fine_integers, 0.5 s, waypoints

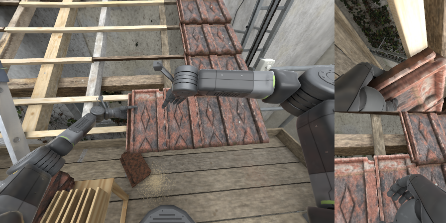R 511 -2 1079, 15 45 -88, 89 -44 -7, 50, tips 15 14 124, 21 79 125, 4 79 125, -13 80 122, -27 82 109. L 666 212 922, 29 -95 11, -56 -7 82, 22, tips 15 -36 123, 24 -73 128, 3 -72 127, -13 -70 122, -32 -69 110. Base. Head 0 40. Camera 91 -3 1400, 74 0 -67, 0 -100 0
51124,-188,107896,-23719,-14405,-5368,5012,1493,1416,12443,2098,7947,12541,434,7908,12524,-1253,7972,12167,-2743,8176,10906,66638,21212,92173,14816,-2202,7267,2178,1454,-3569,12346,2354,-7311,12813,286,-7184,12748,-1277,-7028,12215,-3183,-6908,10993,0,0,0,-4,6990

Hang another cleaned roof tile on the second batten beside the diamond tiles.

49723,-2988,111296,-23466,-19437,-4774,4995,1486,1434,12443,2110,7964,12552,431,7902,12528,-1258,8017,12176,-2750,8157,10909,63641,29213,93173,14947,-2163,7149,6945,1526,-549,12394,2077,-8935,12519,408,-9057,12449,-1203,-9306,12143,-2736,-8874,10934,1,51,26,0,6989
